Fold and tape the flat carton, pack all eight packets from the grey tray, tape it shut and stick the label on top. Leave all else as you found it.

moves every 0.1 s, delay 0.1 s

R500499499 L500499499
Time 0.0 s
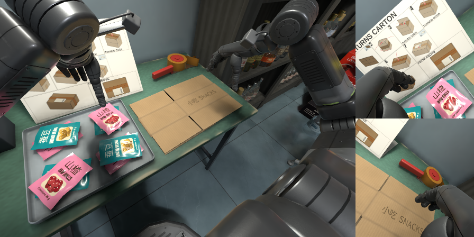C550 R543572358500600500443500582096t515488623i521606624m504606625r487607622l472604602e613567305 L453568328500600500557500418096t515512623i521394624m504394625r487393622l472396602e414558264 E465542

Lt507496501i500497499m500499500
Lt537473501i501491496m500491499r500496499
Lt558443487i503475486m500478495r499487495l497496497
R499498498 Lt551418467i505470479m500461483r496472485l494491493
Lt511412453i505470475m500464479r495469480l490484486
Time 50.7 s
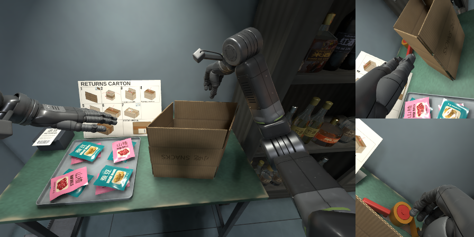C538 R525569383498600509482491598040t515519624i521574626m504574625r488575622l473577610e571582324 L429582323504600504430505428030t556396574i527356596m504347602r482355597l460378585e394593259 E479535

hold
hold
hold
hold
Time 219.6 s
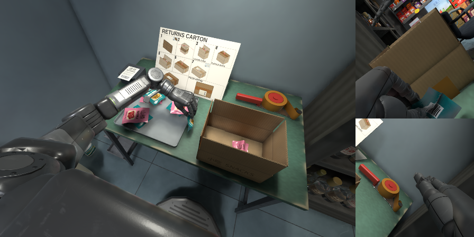C554 R624590295503596528512472595030t556604575i527644597m504654602r483645598l460623585e627540182 L512637353540589479421545541000t518460625i520444627m504451626r487453622l472451609e426599319 E522553

hold
L500476500503499506500
L501452499506498512500e486472514
L501437499508498515500
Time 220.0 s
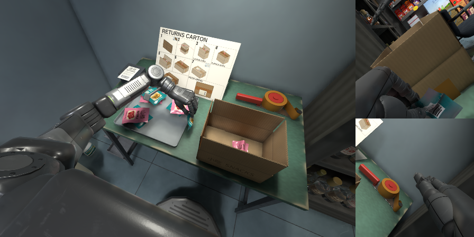C554 R624590295503596528512472595030t556604575i527644597m504654602r483645598l460623585e627540181 L512631353536592481418540542000t518459625i520444627m504451626r487453622l472451609e426597319 E522553

L501440498507498515500
L502439499506498515500
L504443498506498515500
L510450493506498514500
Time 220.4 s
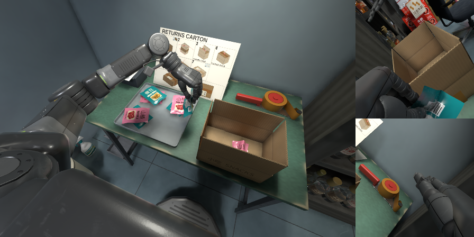C554 R624590295504596528512472595030t556604575i527644597m504654602r483645598l460623585e627540182 L513604353513599493410514542000t518459625i520443627m504452626r487453622l472451609e425579329 E522553

L517462487506498513500
L528475479506498512500e529478514
L538487472505498511500e536483512
L544496467505498510500e543488510
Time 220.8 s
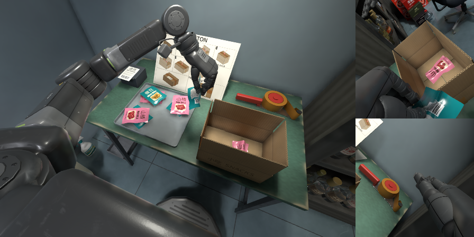C554 R624590295504596528512472595030t556604575i527644597m504654602r483645598l460623585e627540182 L521593347497600500408497540000t518459625i520444627m504452626r487453622l472451609e432572334 E522553

L547501465505499509500e548490507
L546503464504499509500
L544505466504499509500
L536512472504499507500
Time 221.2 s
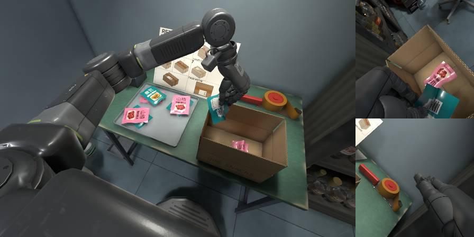C554 R624590295504596528512472595030t556604575i527644597m504654602r483645598l460623585e627540182 L539594333483598506409482537000t523459625i520444627m504454625r487453622l472451609e451567337 E522553

L527520479503499505500
L514531488
L506539494
L500544498500500500500
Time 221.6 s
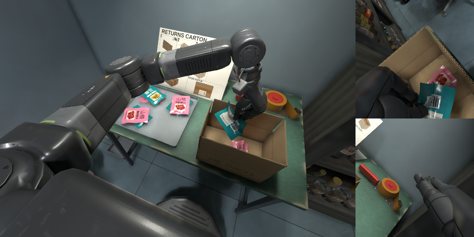C554 R623590296503596528512472595030t556604575i527644597m504654602r483645598l460623585e627540182 L549606326476597509410474536000t523458625i520444627m504455624r487453622l472451609e464571335 E522553

L499546499
L499546500
L499546500
L499545500e497519493
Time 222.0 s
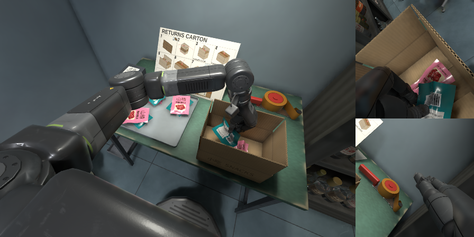C554 R624590296503596528512472595030t556604575i527644597m504654602r483645598l460623585e627540182 L549626326476597509410474536000t526457624i519444627m504457623r487453622l472451609e463580332 E522553

L499546499e499518492
L499546500
L499543500t491482493l500499500
L499528500t491495497i501506498m499491502r499491502l498492502
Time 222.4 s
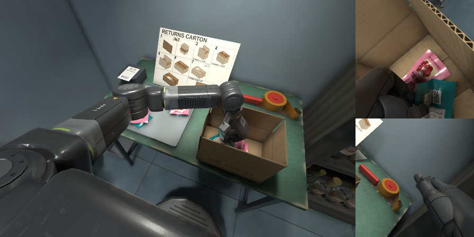C554 R624590296504596528512472595030t556604575i527644597m504654602r483645598l460623585e627540182 L549645326476597509410474536000t526455624i519442627m504457623r487453622l472451609e463588328 E522553

Lt489518501i502486500m499473504r499479502l497478503
Lt491533501i501476499m500462503r498463501l501470501
Lt495536500i500477499m501473500r500474499l501475499
Lt499522499i500484498m501485498r502487498
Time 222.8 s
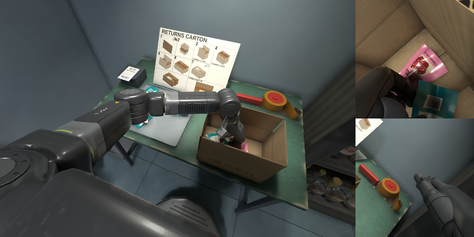C554 R624590296503596528512472595030t556604575i527644597m504654602r483645598l460623585e627540182 L549647326476597509410474536036t516477625i521426627m504426627r486426624l470426612e463590327 E522553

Lm500493498r502494498l502491498
Lt500501500
Ll501496499
hold
